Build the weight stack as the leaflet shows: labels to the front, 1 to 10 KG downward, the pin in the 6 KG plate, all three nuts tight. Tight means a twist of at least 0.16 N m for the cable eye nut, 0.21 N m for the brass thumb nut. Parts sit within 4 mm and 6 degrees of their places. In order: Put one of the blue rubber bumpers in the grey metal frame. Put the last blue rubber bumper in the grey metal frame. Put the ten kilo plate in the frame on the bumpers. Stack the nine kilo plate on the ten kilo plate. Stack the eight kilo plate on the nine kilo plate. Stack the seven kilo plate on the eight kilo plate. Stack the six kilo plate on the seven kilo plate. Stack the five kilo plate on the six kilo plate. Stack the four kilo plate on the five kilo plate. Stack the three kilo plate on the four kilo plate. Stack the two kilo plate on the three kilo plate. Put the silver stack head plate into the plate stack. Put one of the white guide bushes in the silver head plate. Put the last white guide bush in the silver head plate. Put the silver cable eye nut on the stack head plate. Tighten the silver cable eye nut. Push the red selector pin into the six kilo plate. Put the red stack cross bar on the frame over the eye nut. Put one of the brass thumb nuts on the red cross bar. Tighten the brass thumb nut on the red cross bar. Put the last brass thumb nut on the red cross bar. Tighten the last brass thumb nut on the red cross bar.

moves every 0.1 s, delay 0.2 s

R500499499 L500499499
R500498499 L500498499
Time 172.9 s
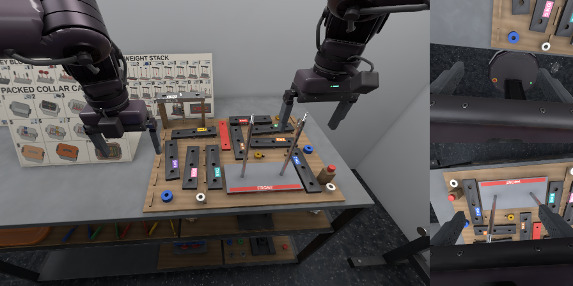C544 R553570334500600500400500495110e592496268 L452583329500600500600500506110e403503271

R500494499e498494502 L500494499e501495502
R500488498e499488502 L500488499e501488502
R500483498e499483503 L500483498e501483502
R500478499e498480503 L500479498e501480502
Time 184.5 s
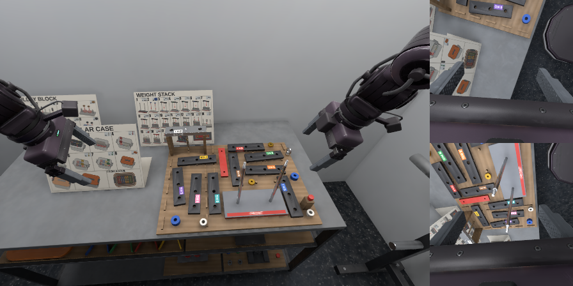C544 R566594340477595520486517402110e623535264 L420594332521595522525517405110e373532249

L500499498
L500499497
hold
hold
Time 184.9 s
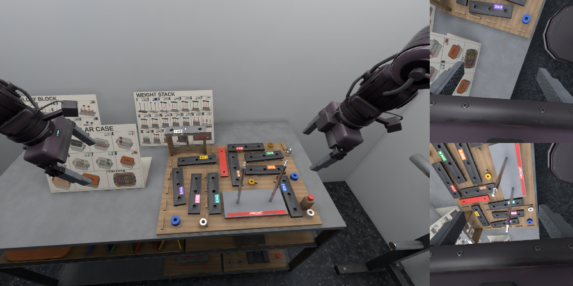C544 R566594340477595520486517402110e623535264 L420594331521595522525517405110e373532249

hold
B500498501
B499491504
B498480508
B498470511
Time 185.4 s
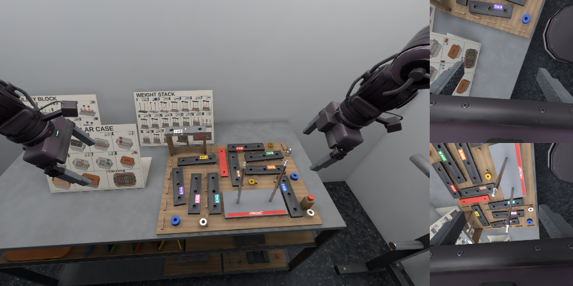C544 R566594340477595520486517402110e624535264 L420594331522595522525517405110e374532248

B498462514
B497454517
B496448520
B497444522
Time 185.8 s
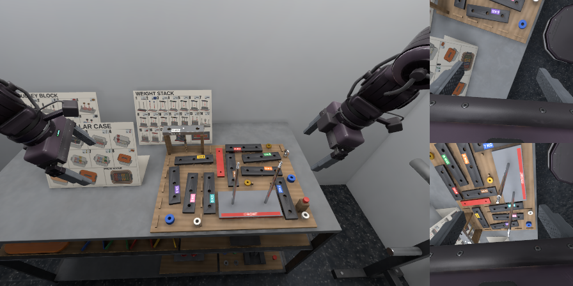C544 R567594340477595520486517402110e626535265 L421594331522595522525517405110e376532248

B497442523
B496441523
B496442522
B497445521
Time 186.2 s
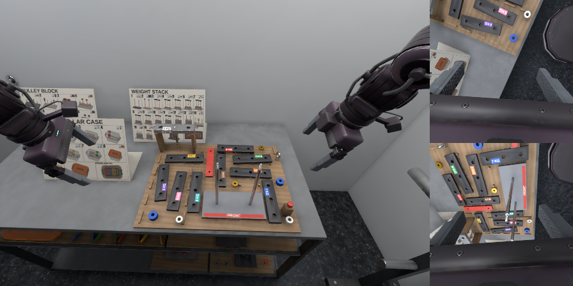C544 R566594340477595520486517402110e623535264 L420594331521595522525517405110e373532249

B497450520
B497456517
B498464514
B498473511
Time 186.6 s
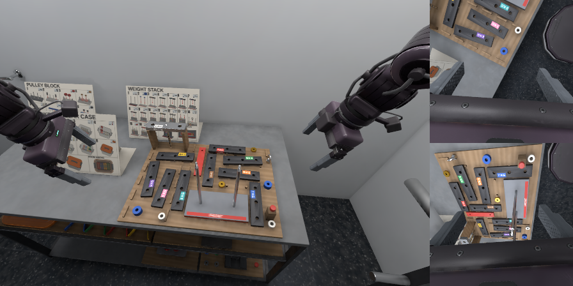C544 R566594340476595520486517402110e623535265 L419594331521595522525517405110e373532248

B498482507
B499492503
hold
hold
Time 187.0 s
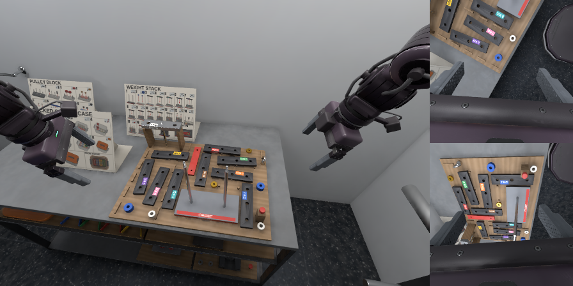C544 R565594340476595520486517402110e621535264 L419594331521595522525517405110e371532248

hold
hold
hold
hold
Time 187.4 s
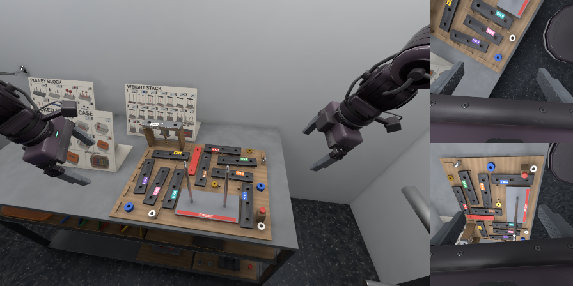C544 R566594340477595520486517402110e623535264 L420594331522595522525517405110e373532249

hold
hold
hold
L498511501500499498460
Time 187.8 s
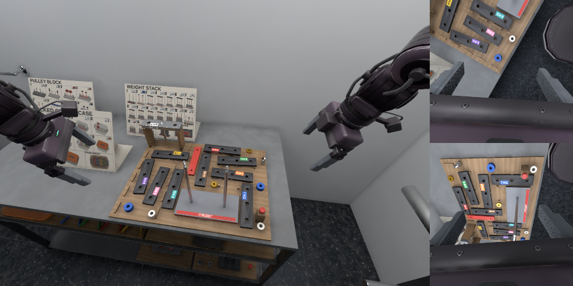C544 R566594340477595520486517402110e622535264 L420594331521595522525517405110e372532249

L498523503501497496460
L496536505501496494460e494522500
L495546507501495492500e494529501
L494552508501494491500e495529500
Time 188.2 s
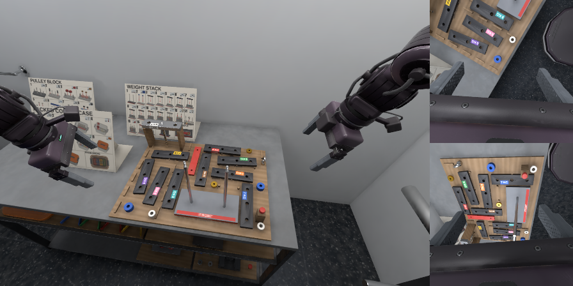C544 R566594340477595520486517402110e622535264 L419601333525594524528516405110e371538248

L493554509502493491460e496526499
L493555509502493491460
L494555509501493490500
L494555510502494490500
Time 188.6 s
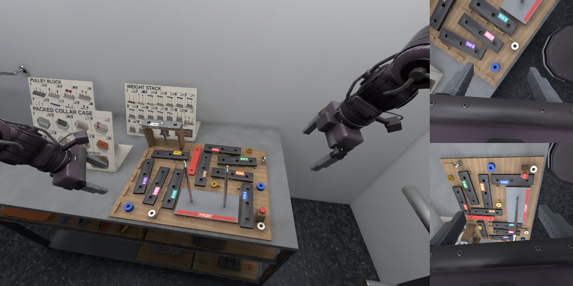C544 R566594340477595520486517402110e623535264 L417625337535590527539512409067e369549248

L494555510502494491500
L494555509502493491500
L494554509502493490500
L494550509502494491500
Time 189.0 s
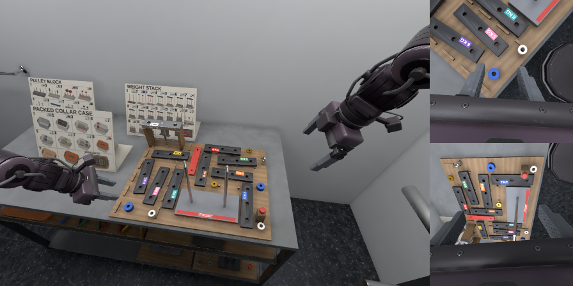C544 R566594340477595520486517402110e623535264 L414650342545584532549507413048e371555255

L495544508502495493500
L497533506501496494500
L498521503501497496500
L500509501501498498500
